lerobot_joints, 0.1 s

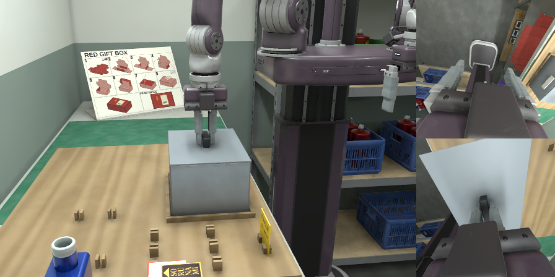R joints 51 35 13 126 0 6 -51, 248 -419 980, 0 0 -100, 0 -100 0, 20. L joints -31 35 -12 130 0 27 31, 351 13 1072, 0 0 -100, 0 -100 0, 94. Torso joints 834. Base. Camera 1105 -514 1277, -94 11 -33, 12 99 0
{"right_j1.pos": 50.8, "right_j2.pos": 34.9, "right_j3.pos": 12.6, "right_j4.pos": 126.2, "right_j5.pos": 0.2, "right_j6.pos": 6.1, "right_j7.pos": -50.8, "right_grip.pos": 21, "left_j1.pos": -31.1, "left_j2.pos": 34.8, "left_j3.pos": -12.0, "left_j4.pos": 130.1, "left_j5.pos": -0.2, "left_j6.pos": 27.0, "left_j7.pos": 31.3, "left_grip.pos": 100, "t1.pos": 834.5, "forward.pos": 0.0, "left.pos": 0.0, "turn_left.pos": 0.0}

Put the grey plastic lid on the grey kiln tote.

{"right_j1.pos": 51.0, "right_j2.pos": 35.0, "right_j3.pos": 12.8, "right_j4.pos": 126.3, "right_j5.pos": 2.4, "right_j6.pos": 5.6, "right_j7.pos": -53.1, "right_grip.pos": 31, "left_j1.pos": -31.2, "left_j2.pos": 34.9, "left_j3.pos": -12.0, "left_j4.pos": 130.1, "left_j5.pos": -0.2, "left_j6.pos": 27.0, "left_j7.pos": 31.3, "left_grip.pos": 100, "t1.pos": 834.5, "forward.pos": -0.2, "left.pos": 0.0, "turn_left.pos": 0.0}
